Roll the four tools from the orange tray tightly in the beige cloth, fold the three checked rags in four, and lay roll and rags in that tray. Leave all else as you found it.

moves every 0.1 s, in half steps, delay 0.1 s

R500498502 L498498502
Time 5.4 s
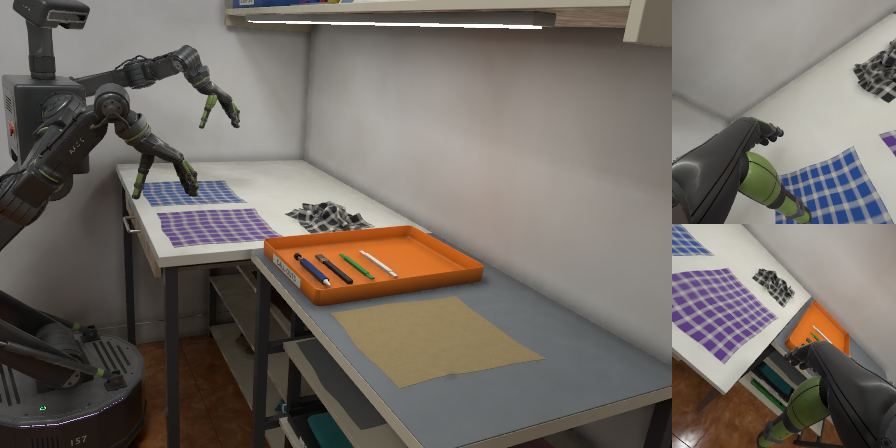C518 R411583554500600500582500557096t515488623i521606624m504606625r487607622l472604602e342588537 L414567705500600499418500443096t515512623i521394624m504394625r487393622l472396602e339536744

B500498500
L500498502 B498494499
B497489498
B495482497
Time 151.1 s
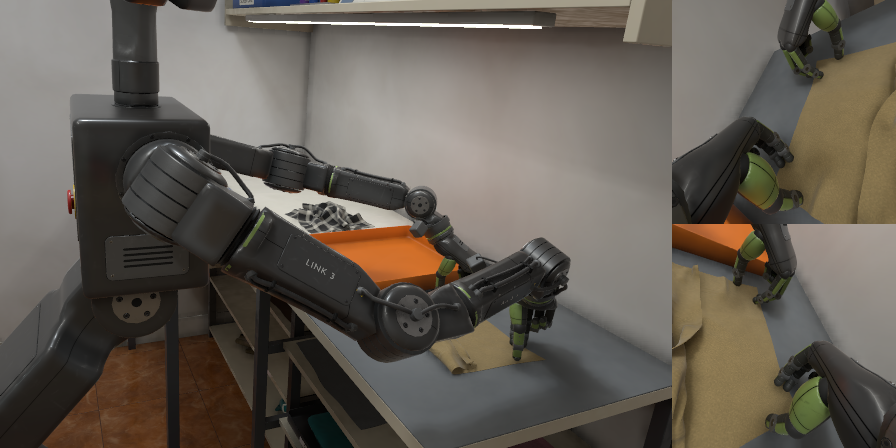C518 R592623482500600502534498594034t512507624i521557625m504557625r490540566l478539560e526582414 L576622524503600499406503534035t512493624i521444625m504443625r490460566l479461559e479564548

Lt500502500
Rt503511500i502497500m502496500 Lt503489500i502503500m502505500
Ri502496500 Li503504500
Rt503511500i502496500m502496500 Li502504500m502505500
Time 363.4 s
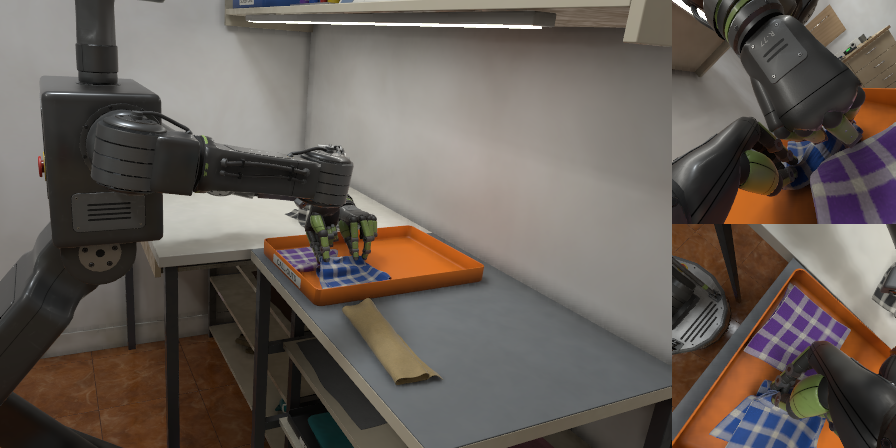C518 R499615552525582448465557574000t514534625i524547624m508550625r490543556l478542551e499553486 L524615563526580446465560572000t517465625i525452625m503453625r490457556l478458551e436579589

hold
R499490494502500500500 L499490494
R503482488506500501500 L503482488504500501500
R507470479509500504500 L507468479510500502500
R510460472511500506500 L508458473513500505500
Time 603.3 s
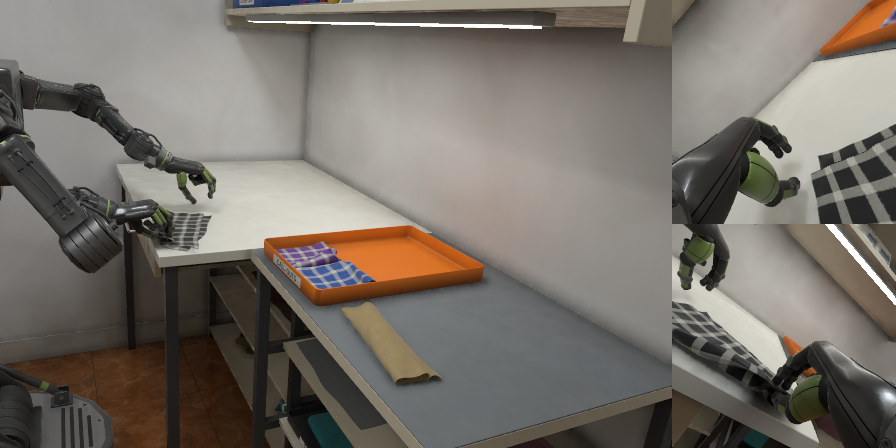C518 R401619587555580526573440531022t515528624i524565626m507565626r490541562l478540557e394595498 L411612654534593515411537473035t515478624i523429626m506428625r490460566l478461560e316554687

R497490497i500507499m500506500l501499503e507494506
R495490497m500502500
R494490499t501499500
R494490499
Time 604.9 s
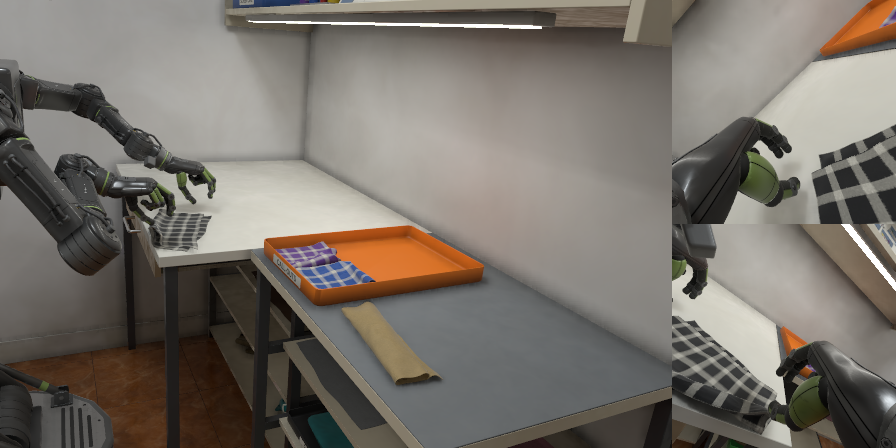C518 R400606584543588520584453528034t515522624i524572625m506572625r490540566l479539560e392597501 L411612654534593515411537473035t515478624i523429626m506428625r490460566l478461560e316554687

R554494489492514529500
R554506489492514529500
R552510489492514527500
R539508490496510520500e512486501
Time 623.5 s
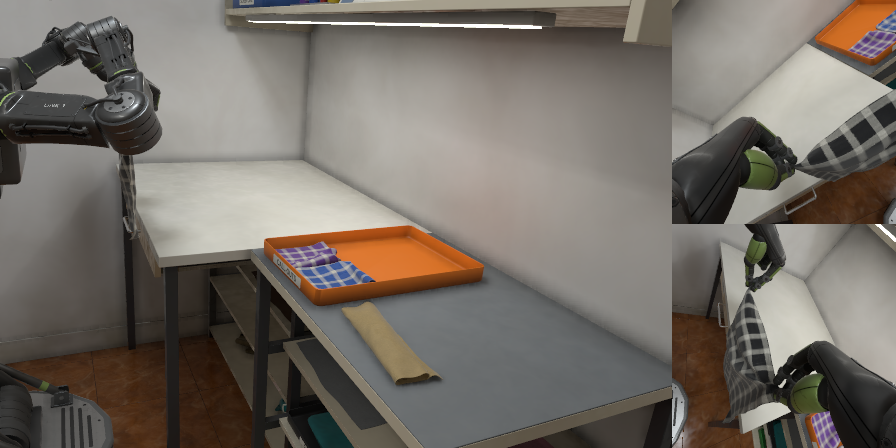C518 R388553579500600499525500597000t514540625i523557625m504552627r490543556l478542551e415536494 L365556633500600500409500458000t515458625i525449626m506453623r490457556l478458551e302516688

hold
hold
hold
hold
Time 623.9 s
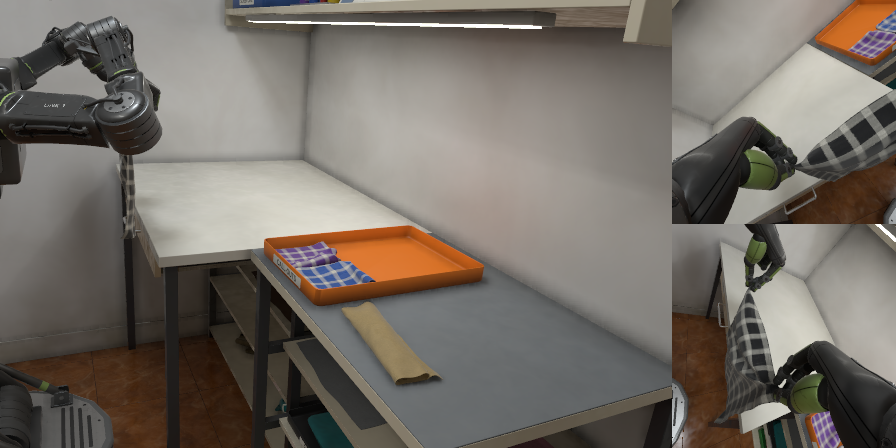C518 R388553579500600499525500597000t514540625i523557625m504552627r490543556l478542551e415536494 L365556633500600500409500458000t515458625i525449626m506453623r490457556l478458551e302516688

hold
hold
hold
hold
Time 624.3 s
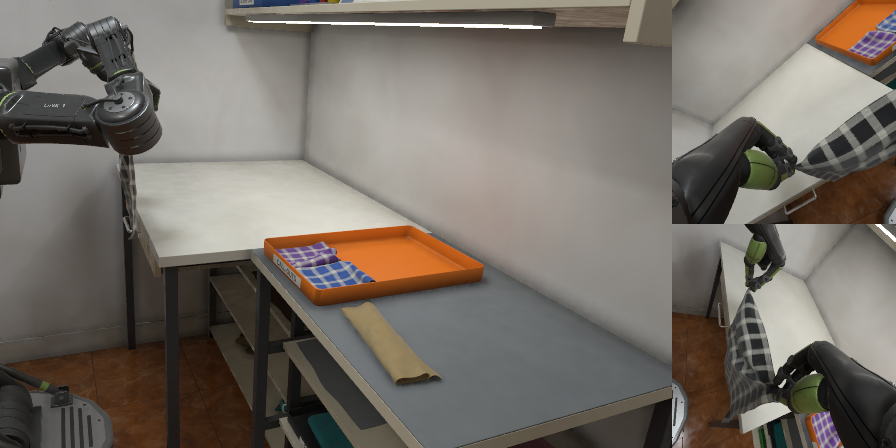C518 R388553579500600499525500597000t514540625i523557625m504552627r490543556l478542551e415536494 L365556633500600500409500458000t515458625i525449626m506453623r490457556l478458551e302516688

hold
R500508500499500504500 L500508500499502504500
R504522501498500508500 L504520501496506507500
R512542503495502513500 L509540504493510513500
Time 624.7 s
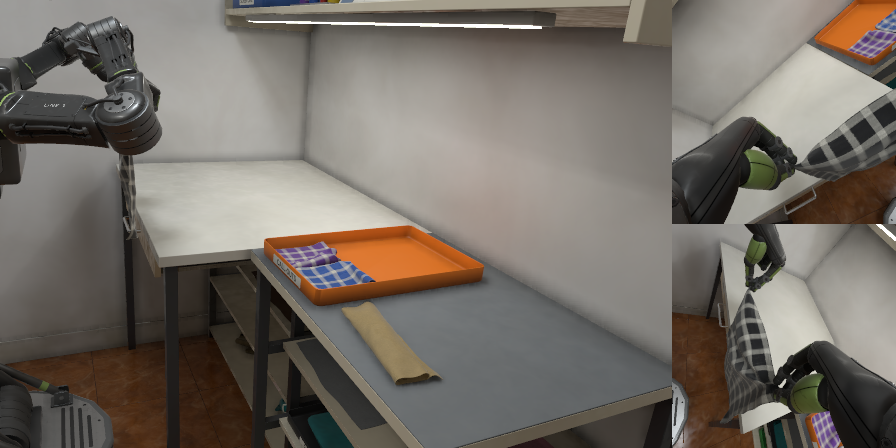C518 R388554579498600499525501597000t514540625i523557625m504552627r490543556l478542551e415538494 L365557633498600499409498459000t515458625i525449626m506453623r490457556l478458551e303518688

R517558506492502517500 L515556505490512516500
R521570509490500516500 L519570508490510516500e507532504
R525576509493500513500 L523574509493508513500e509530504
R528580510496500507500 L524576511
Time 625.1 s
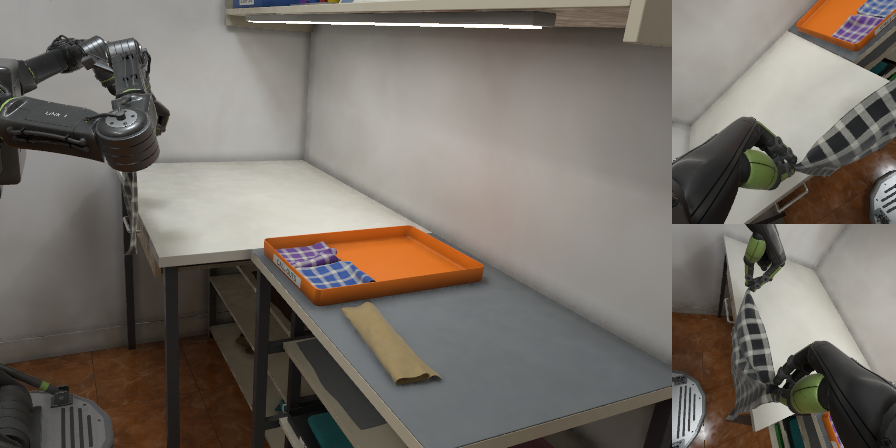C518 R391565580488599494525509597000t514540625i523557625m504552627r490543556l478542551e415545493 L368568634487599494407486466000t515458625i525449626m506453623r490457556l478458551e304523689

R532580513e492536490 L528576512
R536578514500500498500e491534492 L532574513
R541574517503500495500 L535570516501498496500
R547570520504500493500 L541564517504498493500
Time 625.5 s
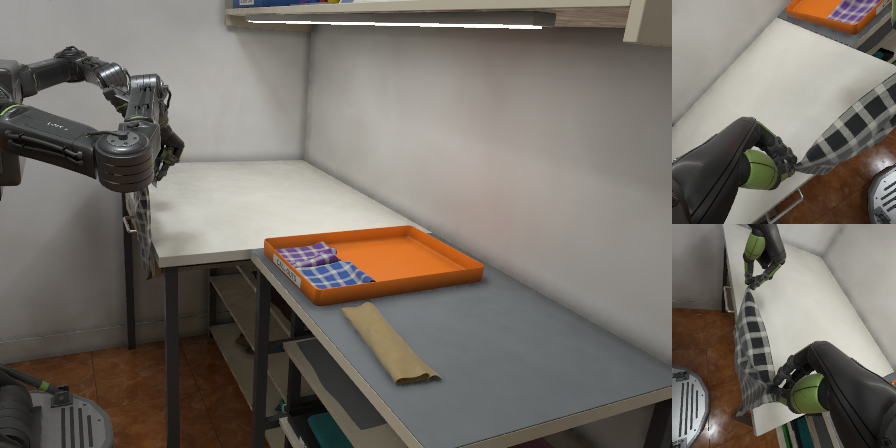C518 R399584584485599492524511596000t514540625i523557625m504552627r490543556l478542551e413556491 L375587638484599493407483468000t515458625i525449626m506453623r490457556l478458551e308532690

R553564522504500491500 L545560520504496491500
R555562522504500491500 L549556521504494491500
R556558524504500491500 L550554523506494489500
R560552527504500489500 L554548524506496489500e530522492
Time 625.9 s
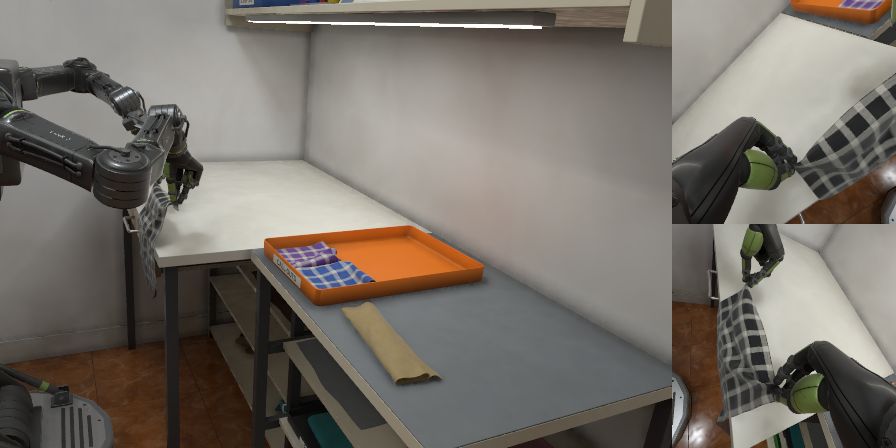C518 R409597589490599495525507597000t514540625i523557625m504552627r490543556l478542551e412562492 L385599642489599495407488465000t515458625i525449626m506453623r490457556l478458551e312537689

R565544528504502489500 L560542527504496491500e532516493
R571536530504502491500 L565532530504496491500
R573528532504502491500 L569526531504494491500
R574524535504504491500 L573522532504494491500
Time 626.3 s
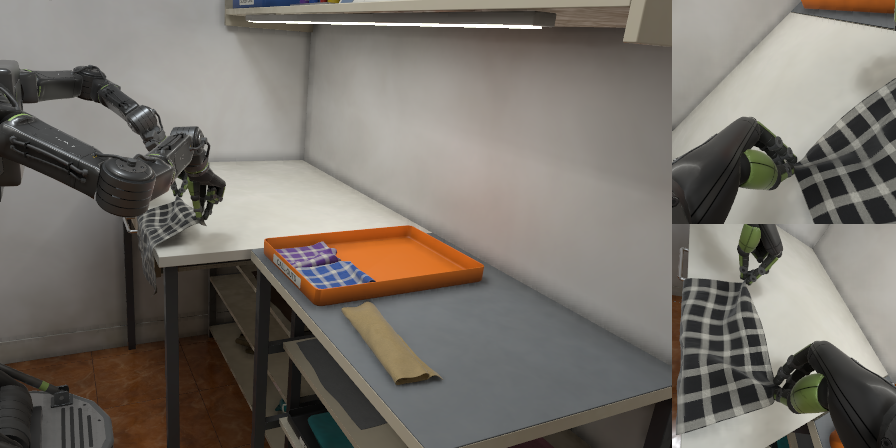C518 R424608595496600498526503597000t514540625i523557625m504552627r490543556l478542551e411566497 L398609648496600498408495461000t515458625i525449626m506453623r490457556l478458551e319541687

R574526535504504491500 L572522534504496491500
R575524533506502491500e503502544 L572520534504498491500e539514482
R577520533506502491500 L574518535504498491500e542512478
R579514533504504491500 L577516533504498491500e544514475
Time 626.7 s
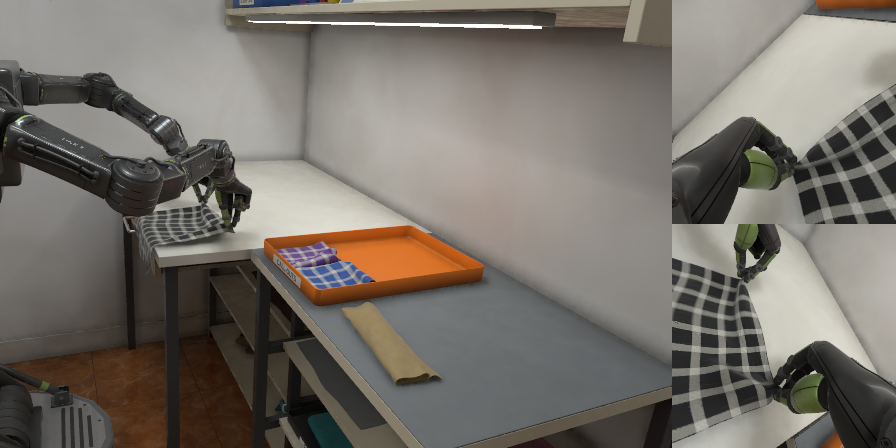C518 R440614604502600501528499596000t514540625i523557625m504552627r490543556l478542551e412568506 L414614656502600501409502459000t515458625i525449626m506453623r490457556l478458551e327545684

R576512535504504493500 L574514535504498493500e547516471
R574508535504504493500 L572508534504500493500e541514472
R567508531504504493500 L565508530504500493500e539514472
R548504523 L549504521
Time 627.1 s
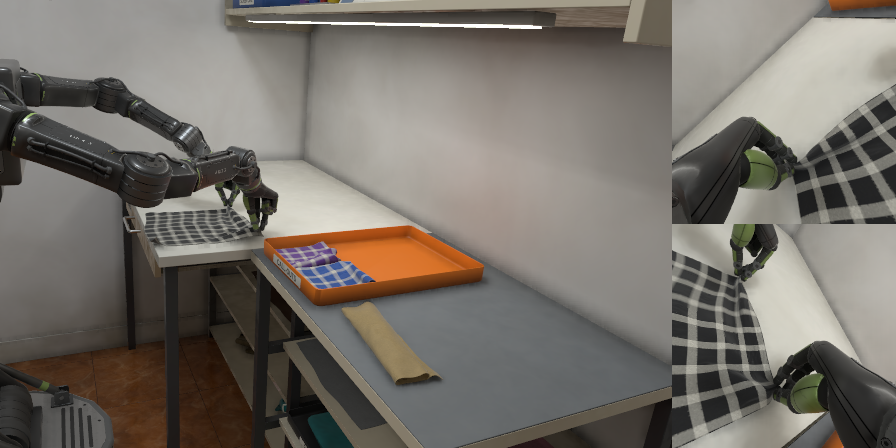C518 R457618611507600503530495595000t514540625i523557625m504552627r490543556l478542551e412567520 L431618664507600503410507458000t515458625i525449626m506453623r490457556l478458551e336548678

R530502513503502497500 L530500513501500496500
R513498505 L515498505
hold
R498496500500500498500
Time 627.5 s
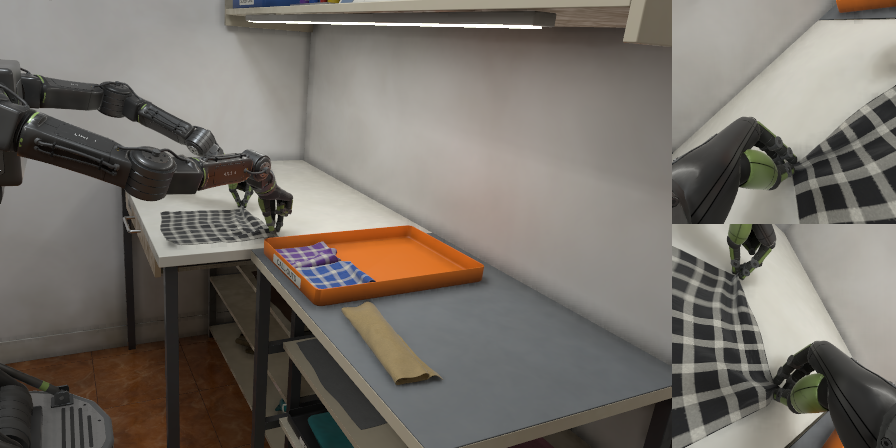C518 R465619615509599504531493595000t514540625i523557625m504552627r490543556l478542551e411567528 L439619667509599504410510458000t515458625i525449626m506453623r490457556l478458551e341550675

hold
hold
Rt503522491 Lt502479491m499505497
R498498500500500502500t502513494i499496498m502494495r500499502l500499501 L498498500t502488495i498505498m500498499r500501502l500501501
R498500500t501496499i500506500m502509499r500498505l501499503 L500500500500500502500t501506499i500491500m501485502r500501504l501502505
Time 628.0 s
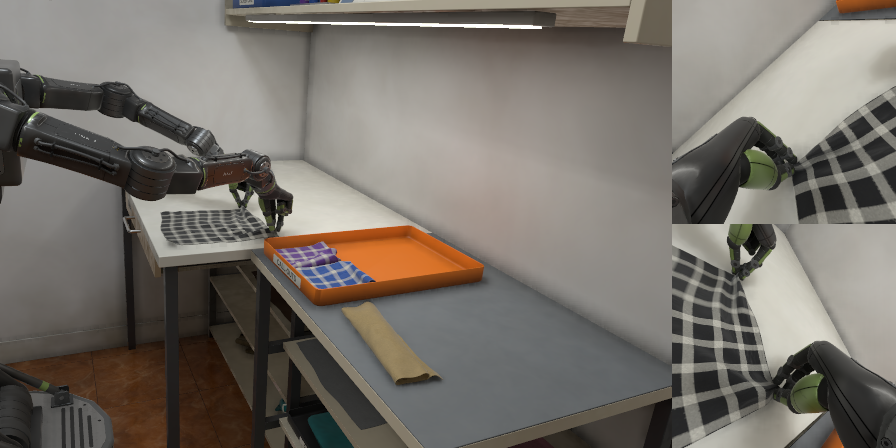C518 R465619615510599504531493595000t514540625i523557625m504552627r490543556l478542551e411567528 L439619667510599504410510458000t515458625i525449626m506453623r490457556l478458551e341550675

R500500500499500504500t501483499i501513500m502515499r501496507l501498507 L502500500499500504500t500517501i501483500m501481502r500503507l501503506
R500500498497500503500t500480500i501514500m500517499r500498508l501499505 L504500499499500504500t501520500i499481499m500485501r500502508l501501507
R500496498497500503500t500484500m500513499 L504498501499500504500t500517500m500487500
Rt500494500i500504500m500507500l500500502 Lt500507500r500500502
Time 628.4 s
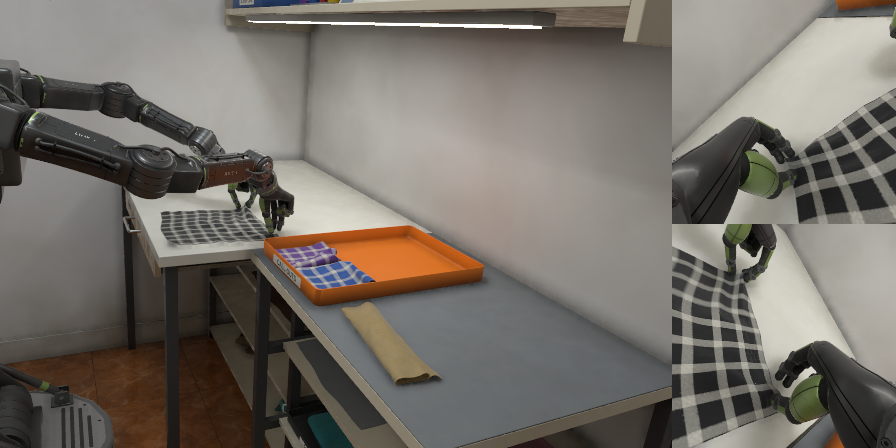C518 R466620616507600503531495595023t515528624i524568625m506565625r490540563l479540556e411566530 L440619668507600503410508458021t515471625i525434626m506436625r490460563l479461557e342550674

R500494500t500499500 L500494500500500502500i499499500m500495501r500500501l500500501
R498494500500500502500r500500501l500500502 L500494500r500500501
R498494500 L500492500
R498494498m500499500 L500492498
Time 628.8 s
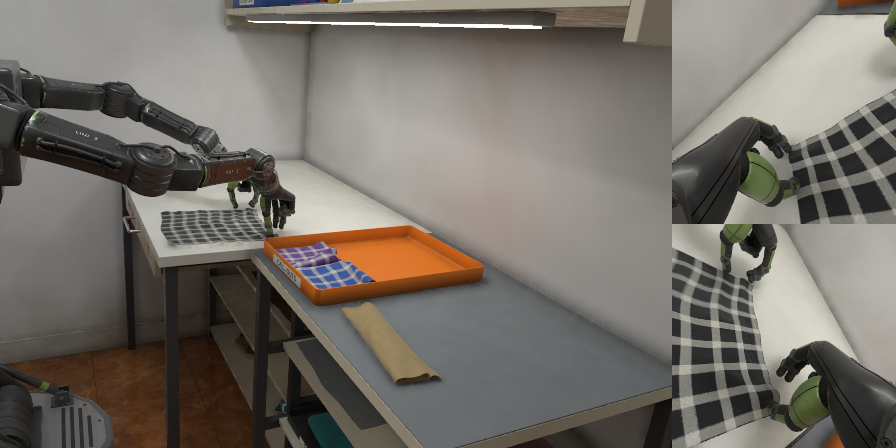C518 R466620616506600503531496595035t515522624i524572625m506572625r490540566l478540558e411565531 L440619668506600503409506458035t515478625i523429625m506429625r490460566l479461559e343550673

R498490498500502500500l501499501 L500490498498500502500
R498482498500504502500 L500482498
R498474498500506502500 L498472500500500502500
R495466497500508502500 L496466499
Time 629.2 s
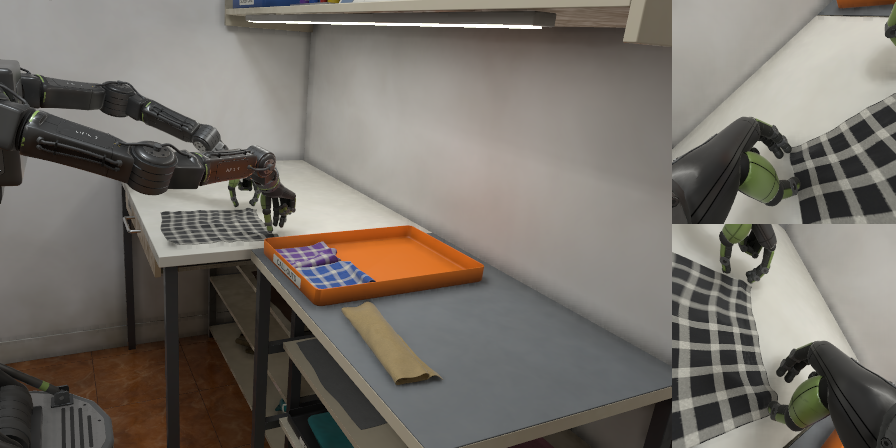C518 R466618616505600502533497594034t515522624i524572625m506571625r490540566l479539560e411564532 L441617668505600502409505458034t515478625i523429625m506429625r490460566l478461559e343549673

R491462496500512502500 L493464496500500502500
R481466492500518502500 L485466493500502502500
R468474489502524502500 L476472489500502502500
R455482482502530502500 L466482487500504502500
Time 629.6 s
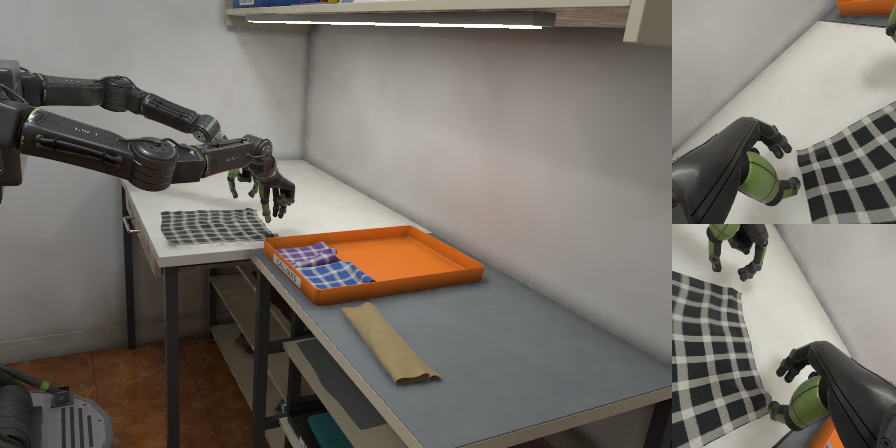C518 R463610615503600501543498590034t515522624i524572625m506571625r490540566l479539560e413562525 L439610667503600501409504459034t515478625i523429625m506429625r490460566l478461559e341544675

R447488480502536502500 L461486483500504502500e480486516
R443494479502538502500 L457492482500504502500e473486519
R441500479502538502500e500508471 L457498480498506502500
R438512476502538502500e497512475 L455510480498506502500
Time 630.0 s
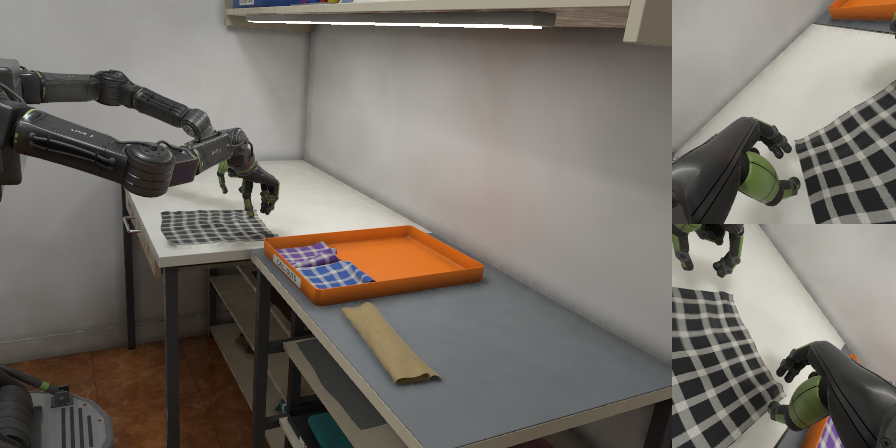C518 R454608611503600501562497578034t515522624i524572625m506571625r490540566l479539560e414563518 L432607664503600501408503461034t515478625i523429625m506429625r490460566l478461559e336542679

R437514478502538500500 L457514480500506500500
R436526476500536500500 L457526480500506502500
R443524478500534500500 L461524483500506500500
R457518482500526502500 L470518485500504500500
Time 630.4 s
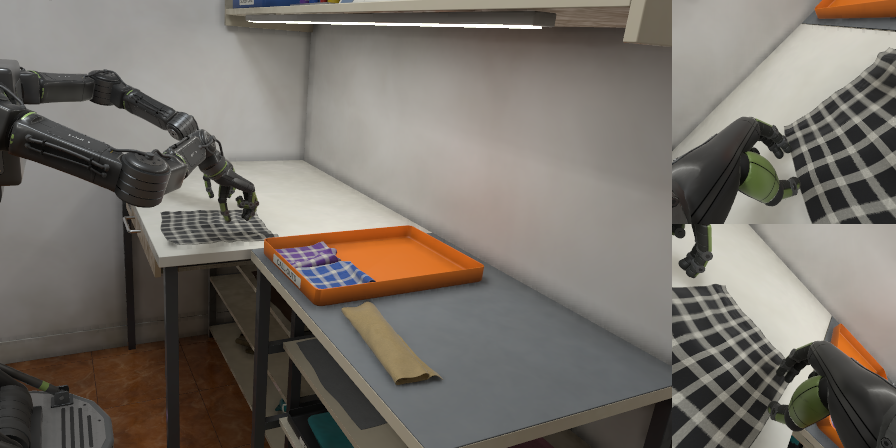C518 R439612605503600501583497555034t515522624i524572625m506571625r490540566l479539560e412569513 L422612660502600501406502466034t515478625i523429625m506429625r490460566l478461559e329544683

R472512490500516502500 L480512489
R487504493500508500500 L491504494500502500500
R495502497
hold
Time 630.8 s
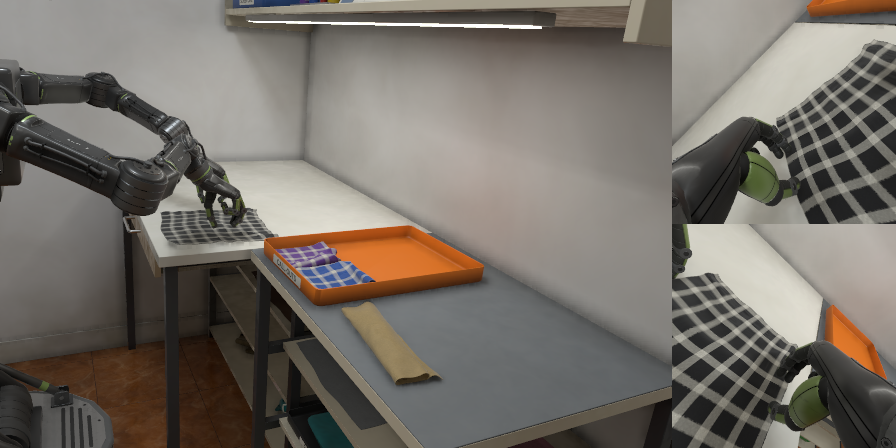C518 R434615603502600501589498546034t515522624i524572625m506571625r490540566l479539560e411571514 L418614658502600501405502467034t515478625i523429625m506429625r490460566l478461559e328545684

hold
R498504498 L498504498
R498512498 L499512496
R500522498 L497520495
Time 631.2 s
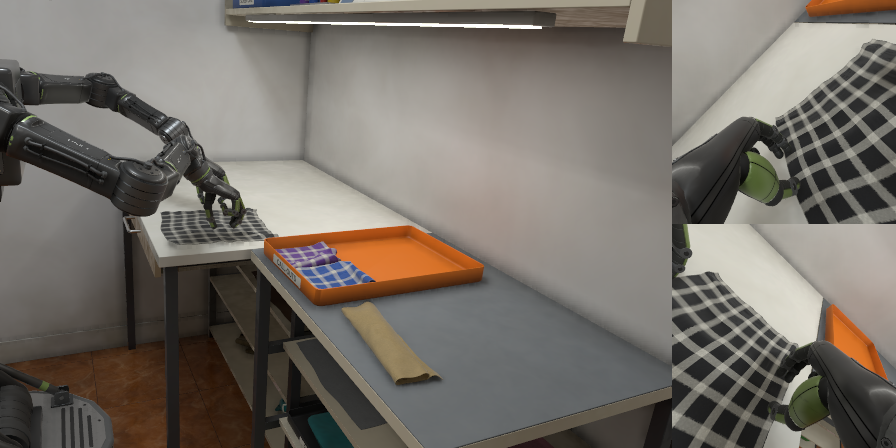C518 R434616603502600501589498546034t515522624i524572625m506571625r490540566l479539560e411571513 L418616658502600501405502467034t515478625i523429625m506429625r490460566l478461559e328546683

R500524500 L497524495
R500520500 L499520496
R500514498 L499514496
R498508498 L499508496
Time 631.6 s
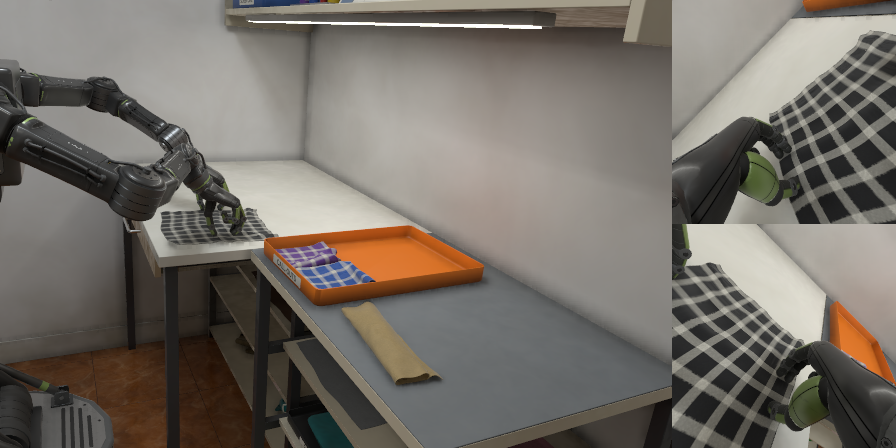C518 R435621604502600501589498546034t515522624i524572625m506571625r490540566l479539560e410573514 L418621658502600500405502467034t515478625i523429625m506429625r490460566l478461559e328548683

R498506498 L498506498
R498504500 L498504498
R498504500 L498502500
L498502500
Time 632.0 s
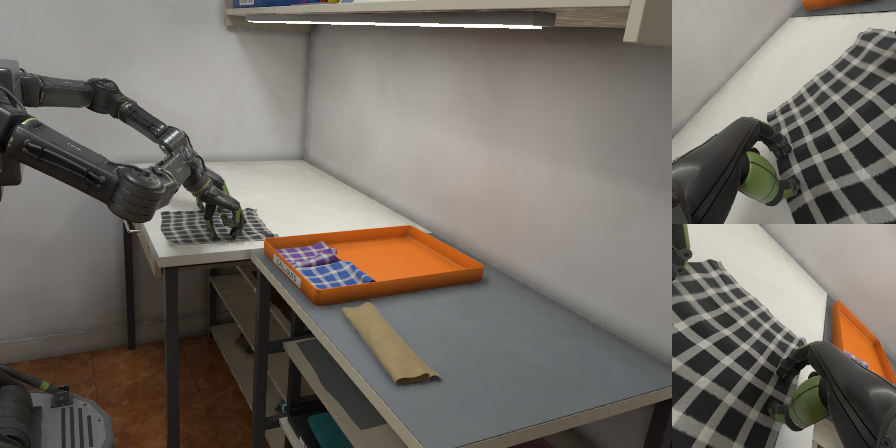C518 R434623604502600501589498546034t515522624i524572625m506571625r490540566l479539560e410574514 L418622658502600501405502467034t515478625i523429625m506429625r490460566l478461559e329549683

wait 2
Rt500504500i500496500m500495500 Lt500494500i500505500m500505500
hold
Ri500496500m500495500 Li500505500m500505500
Rt500504500i500496500m500495500 Lt500494500i500505500m500506500
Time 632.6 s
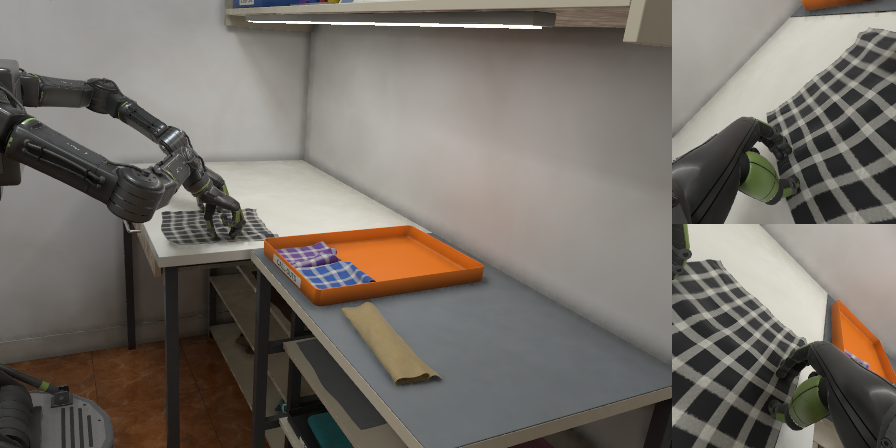C518 R434623604502600501589498546029t515524624i524569625m506568625r490540566l479539560e410574514 L418622658502600501405502467028t515475625i523432625m506432626r490460566l478461559e329549683

Ri500496500m500495500 Lt500495500i500505500m500505500
Rt500504500i500496500m500495500 Lt500495500i500505500m500506500
Rt500504500i500496500m500495500 Lt500494500i500505500m500506500
Rt500504500i500496500m500495500 Lt500494500i500505500m500506500
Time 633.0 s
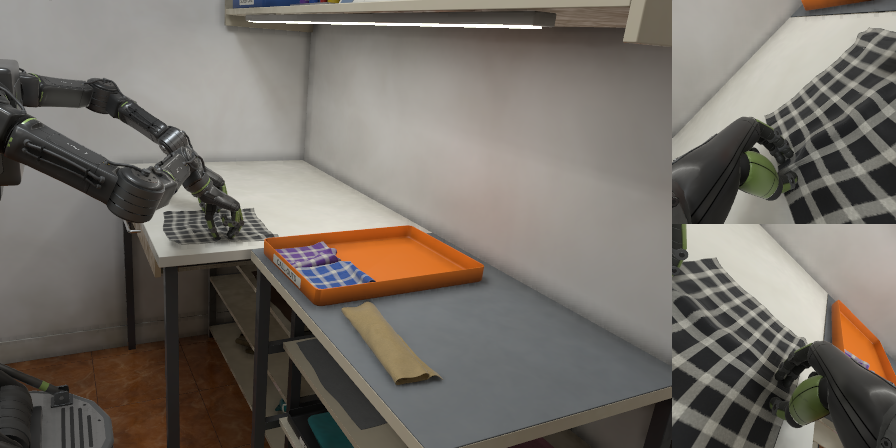C518 R434623604502600501589498546020t515528624i524564625m506562625r490540566l479539560e410574514 L418622658502600501405502467017t515470625i523438625m506438626r490460566l478461559e329549683

Rt500504500i500496500m500495500 Lt500494500i500505500m500506500
Rt500504500i500496500m500495500 Lt500493500i500506500m500506500
Rt500504500i500496500m500495500 Lt501493500i500506500m500506500
Rt500505500i500495500m500495500 Lt501493499i500506499m500506499
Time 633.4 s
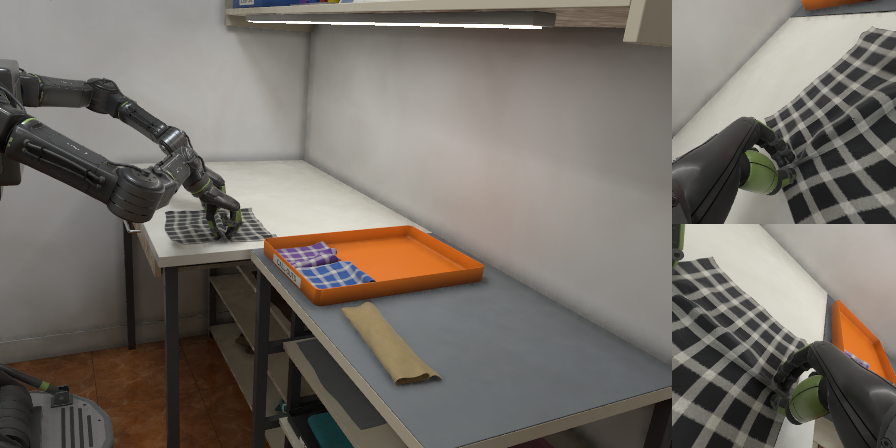C518 R434623604502600501589498546011t515532624i524560625m506556626r490540566l479539560e410574514 L418622658502600501405502467005t514464625i523444626m506446626r490460566l478461559e329549683

Rt500505500i500495500m500495500 Lt501491499i500506499m500506499
Rt500505500i500495500m500495500 Lt501495499i500506499m500506499
Rt500505500i500495500m500495500 Li500506499m500502499
Rt500506500i500495500 Lt501486496i498506498m499506497r500500499
